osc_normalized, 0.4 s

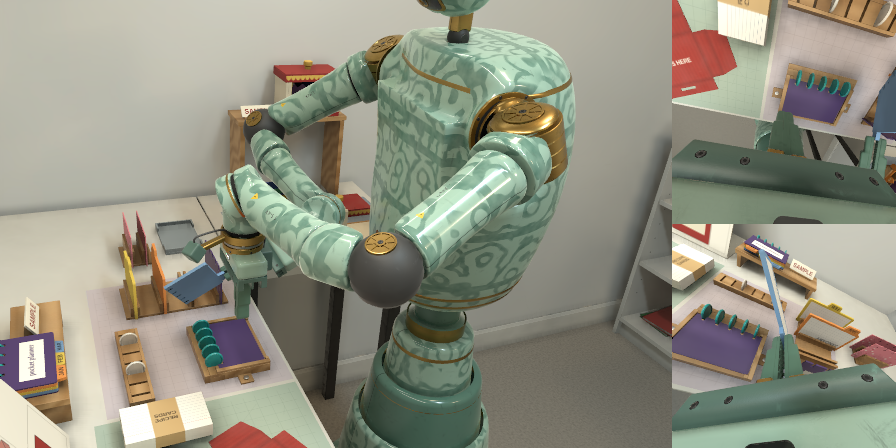R 429 -62 911, 88 6 -47, 34 -77 54, 4. L 440 105 937, 0 -1 -100, 8 -100 1, 0. Base. Camera 628 980 1546, -33 -83 -44, -94 33 8

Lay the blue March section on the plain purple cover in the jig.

[-0.167, 0.048, -0.150, -0.535, -0.428, 0.192, 1.00, 0.000, 0.000, 0.000, 0.000, 0.000, 0.000, 1.00, 0.000, 0.000, 0.000]
